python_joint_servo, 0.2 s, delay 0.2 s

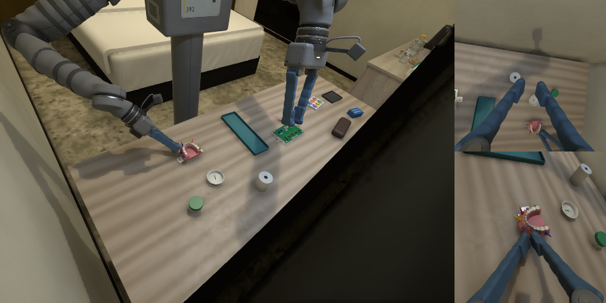R joints -14 63 -6 116 96 -50 -61, 447 -305 38, 45 56 -69, 88 -18 43, 1. L joints 100 -7 -90 45 -117 88 29, 712 -123 306, 35 -20 -91, -1 -98 21, 22. Camera 896 -529 609, -45 49 -75, 60 79 16
right.servo_j([-0.253, 1.106, -0.110, 2.032, 1.680, -0.879, -1.061])
right.gripper.move(0.001)
left.servo_j([1.739, -0.118, -1.575, 0.779, -2.046, 1.530, 0.501])
left.gripper.move(0.022)

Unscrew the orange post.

right.servo_j([-0.240, 1.052, -0.071, 2.030, 1.683, -0.957, -2.015])
right.gripper.move(0.000)
